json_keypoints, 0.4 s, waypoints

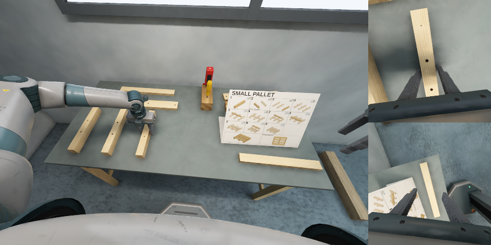R 423 -543 279, 0 0 -100, -91 40 0, 76. L 547 259 24, 0 0 -100, 0 -100 0, 51. Base. Head 5 54. Camera 128 5 727, 59 5 -81, 9 -100 0
{"right": {"points": [422.8, -543.0, 398.7, 467.3, -562.4, 278.8, 379.2, -523.3, 278.6]}, "left": {"points": [546.6, 258.6, 144.3, 546.6, 223.5, 24.2, 546.8, 294.0, 24.3]}, "base": [0.0, 0.0, 0.000], "head": [0.087, 0.939]}

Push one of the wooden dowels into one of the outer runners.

{"right": {"points": [422.8, -543.8, 398.5, 467.5, -562.5, 278.6, 379.3, -523.6, 278.4]}, "left": {"points": [546.8, 258.5, 178.3, 546.8, 223.3, 58.3, 547.0, 293.8, 58.3]}, "base": [0.5, -0.3, 0.000]}
